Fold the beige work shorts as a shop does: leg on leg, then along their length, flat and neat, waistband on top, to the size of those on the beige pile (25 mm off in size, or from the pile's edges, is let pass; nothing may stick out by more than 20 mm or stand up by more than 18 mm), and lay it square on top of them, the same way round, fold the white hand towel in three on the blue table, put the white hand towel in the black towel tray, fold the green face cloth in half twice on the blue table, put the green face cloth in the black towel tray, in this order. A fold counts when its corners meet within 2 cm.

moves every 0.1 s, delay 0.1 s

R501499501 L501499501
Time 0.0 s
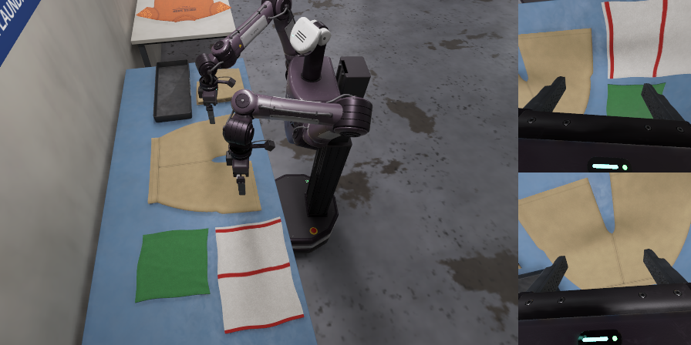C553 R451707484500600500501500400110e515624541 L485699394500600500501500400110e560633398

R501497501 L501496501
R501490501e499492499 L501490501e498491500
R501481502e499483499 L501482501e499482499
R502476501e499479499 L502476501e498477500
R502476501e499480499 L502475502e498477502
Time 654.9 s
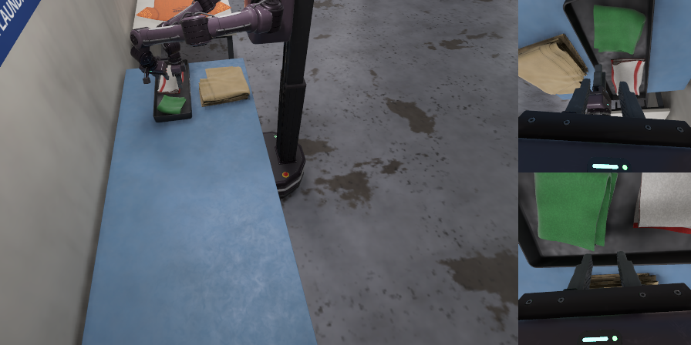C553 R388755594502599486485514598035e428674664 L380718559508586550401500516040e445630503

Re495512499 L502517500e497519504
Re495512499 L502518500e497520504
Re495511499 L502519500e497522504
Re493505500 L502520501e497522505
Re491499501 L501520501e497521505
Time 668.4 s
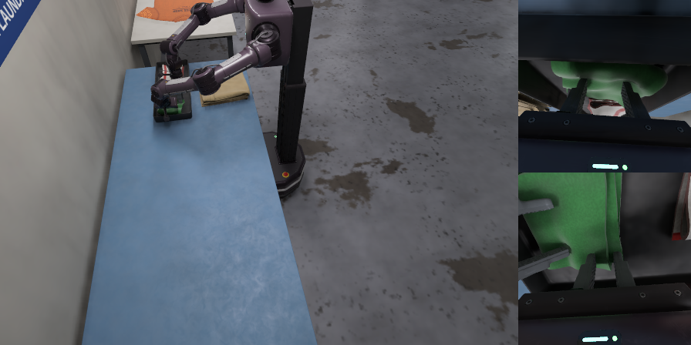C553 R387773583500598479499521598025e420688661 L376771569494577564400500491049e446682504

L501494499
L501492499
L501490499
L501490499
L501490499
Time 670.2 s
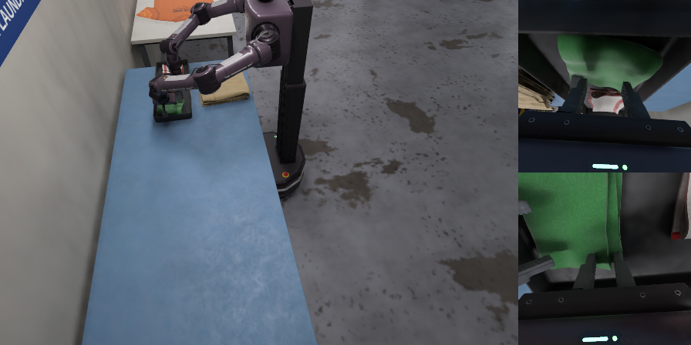C553 R387772583500598479499521598026e420687661 L376764568494577564400500491049e447678501

R501492501 L502498499499500500500
R501489501500499501497 L503498498499500500492
R503485504501498503500 L505498496498500500500
R507482507501497504500 L509498494496500500485
R511480509501497504500 L513498492495500500500
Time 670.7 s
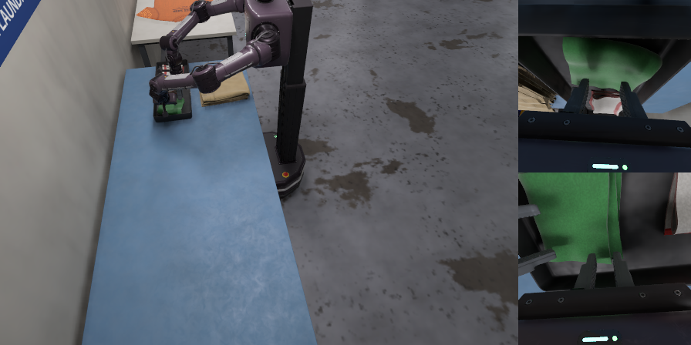C553 R388766584498598480497520598023e420685663 L377763566494579561400500491037e448676499

R512480511501497504500 L515498491496500499493
R513483510501497504500e500487513 L514498492496500499500
R513488508501496505500e499483510 L511499492496500500495
R512491507502496506503e500489508 L509501494497500500500
R512494507502496505500e500494505 L508503495497500499496
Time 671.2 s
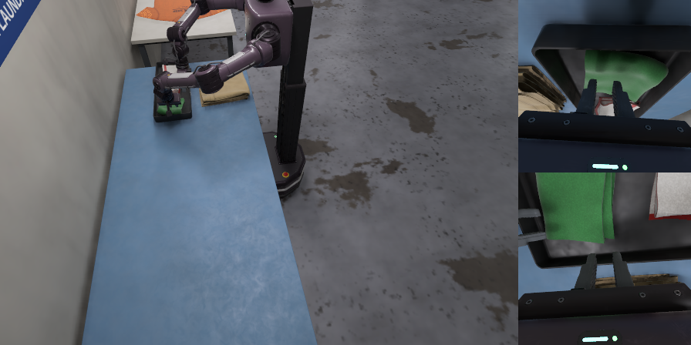C553 R394758589490598481488517598023e420679671 L384763561495583555400500491022e451673495

R512495505501496505500e500493505 L507502497497500499500
R511496505501497505500e500493505 L507502498497500500497
R511497504501498504500 L505501498497501500500
R509499503500498503500 L504501498
L502500500499500500500
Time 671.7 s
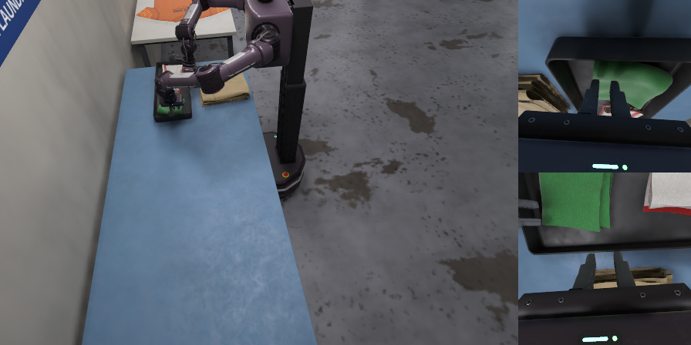C553 R400756591483597483481514597026e420676675 L386764559496586550400500492015e452672493

R502500501 L502501500
hold
hold
hold
R498499501499500499500 L499499502501500500505
R494500502498500498500 L496498504501500500512
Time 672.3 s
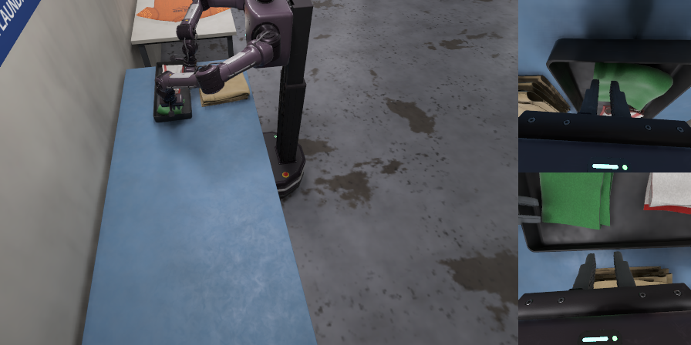C553 R400756591483597482481514597026e421676675 L387765559496586550400500491015e452672493

R491502503497501497500 L495498505501501501500
R491503503497501495503 L494499505501501501521
R490503503496501495500 L494499505502501500500
R489503502495500495505 L493498505502501500511
R489504500495500495500 L493499506502501501500
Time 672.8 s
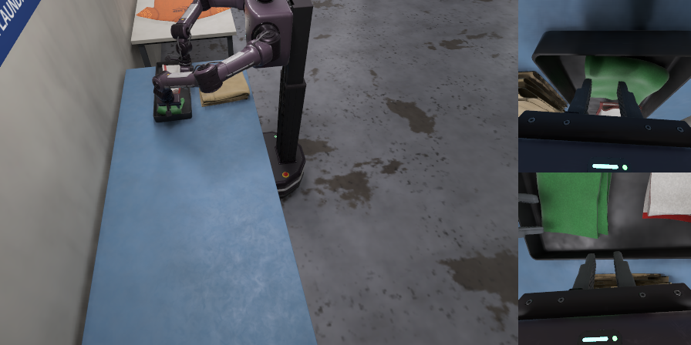C553 R395758593490597477483522596026e422677678 L383764562496585553400500493043e450673496

R488505499494501494500 L493499506502501501503
R488508498493501494500 L493500506502500500500
R487509497491501495500 L493501507502500500503
R488510496490500495500 L494503506502500500500
R490511497491500495500 L494503505
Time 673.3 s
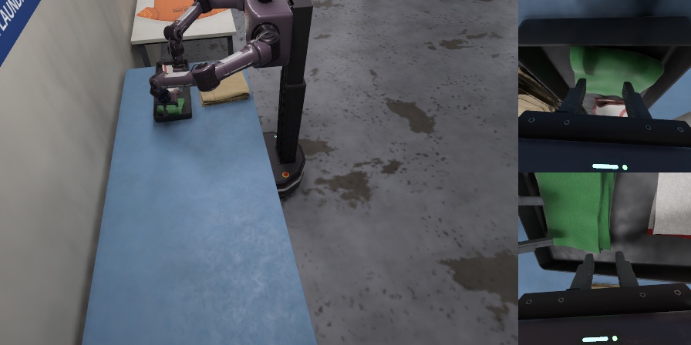C553 R387762591500593463487536592031e423680680 L378765565497583556400500494052e447675500

R494510497492501496500 L496504504501500500500
R499509498494501497500 L499505503
R501508498496500499500 L501505501
R502507497497500500500 L502505501
R502506497 L501506501
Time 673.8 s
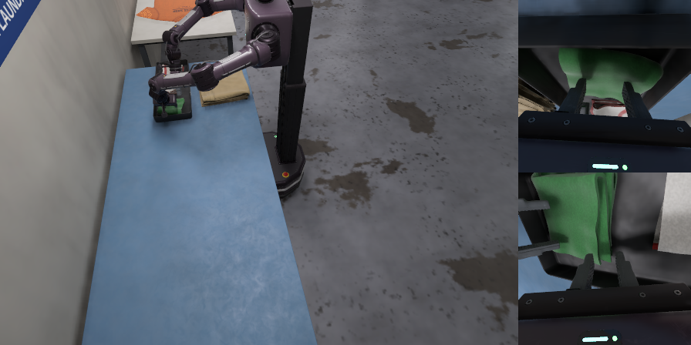C553 R385767590505588453490548587031e424685680 L377768567497582557400500494052e445677503

R502505497499500500500 L501506501
R501504497 L502505501
R501503498499500500500 L502505500
hold
R501500500
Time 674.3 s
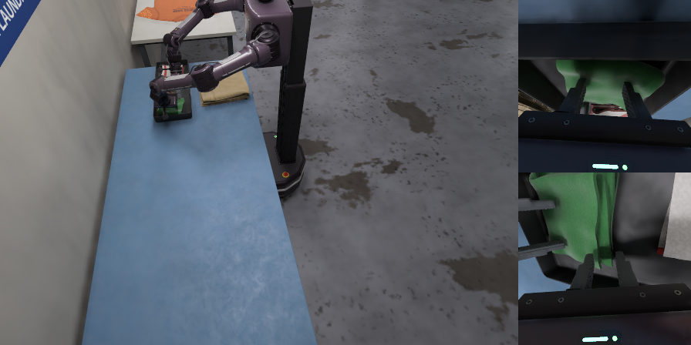C553 R385770588505587451490549586031e425687680 L377771567497582557400500494052e445679505

hold
L501500500
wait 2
R501501500
R501502499
R501503499
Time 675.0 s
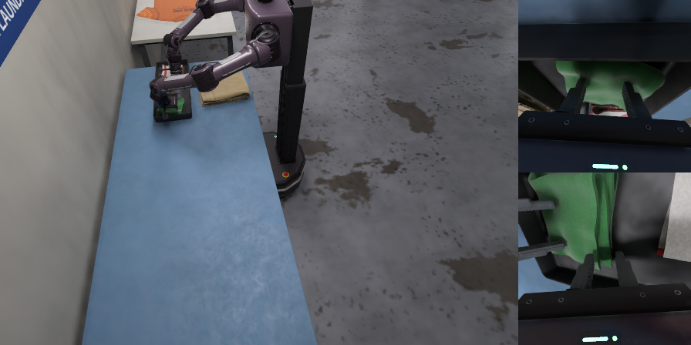C553 R385771588505587451490549586031e425688679 L376771567497582557400500494052e445679505

R501503498
R501503498
R501503497
R502502497
R502500497
